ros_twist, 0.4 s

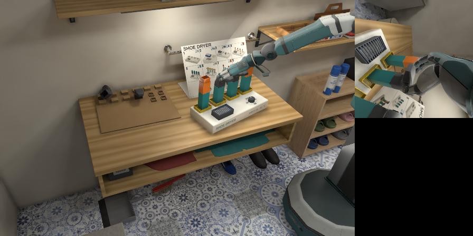R 675 -400 1036, 15 -67 -73, 99 17 4, 53, tips 14 13 125, 24 80 125, 6 82 126. Base. Camera 1368 659 1751, -30 -73 -62, -93 37 1

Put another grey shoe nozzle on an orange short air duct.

twist: {linear: {x: 0.000, y: 0.000, z: 0.032}, angular: {x: 0.00, y: 0.00, z: 0.00}}
gripper: {position: 0.054}
thumb: {thumb_x: 0.001, thumb_y: 0.003, thumb_z: 0.000}
index: {index_x: 0.000, index_y: -0.003, index_z: 0.000}
middle: {middle_x: 0.000, middle_y: -0.003, middle_z: 0.000}
cmd_vel: {linear: {x: 0.000, y: 0.000}, angular: {z: 0.000}}
